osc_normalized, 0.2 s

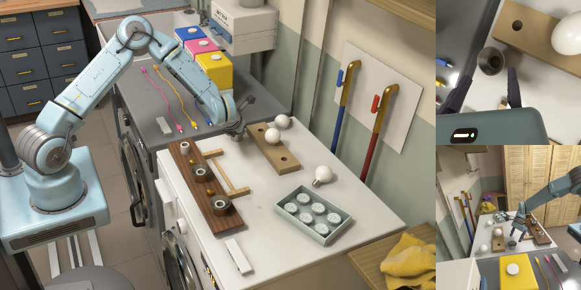R 666 -2 67, 53 34 -78, 54 -84 0, 68. Base. Camera 134 -1005 883, 32 72 -61, 91 -41 0

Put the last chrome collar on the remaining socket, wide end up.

[0.024, 0.027, -0.004, 0.002, -0.012, 0.029, -0.89, 0.000, 0.000, 0.000]
